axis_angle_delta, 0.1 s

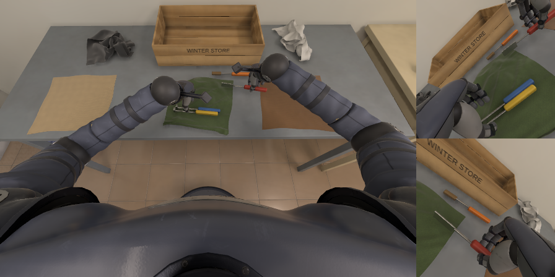R 583 -180 68, 1 0 -100, 100 -9 1, 11, tips 15 34 124, 21 60 125, 4 59 125, -12 56 121, -28 57 109. L 492 75 73, 1 0 -100, -98 18 -1, 40, tips 14 -20 124, 21 -74 125, 4 -74 126, -13 -75 121, -27 -77 109. Base. Head 0 66. Camera 110 0 597, 41 0 -91, 0 -100 0

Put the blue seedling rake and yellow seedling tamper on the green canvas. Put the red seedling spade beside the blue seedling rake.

right position: -1.5 4.7 -0.1; rotation: -0.01 0.36 -0.93 1.4; gripper: 0.0; thumb: -0.1 1.3 -0.4; index: 0.0 -0.7 -0.2; middle: 0.0 -0.3 -0.1; ring: 0.0 -0.3 -0.1; little: 0.0 0.0 0.0
left position: -0.8 4.4 0.5; rotation: 0.02 0.27 -0.96 1.9; gripper: 4.0; thumb: 0.0 0.0 0.0; middle: 0.0 0.0 0.0; little: 0.0 0.0 0.0
base: 0.0 0.0 0.0
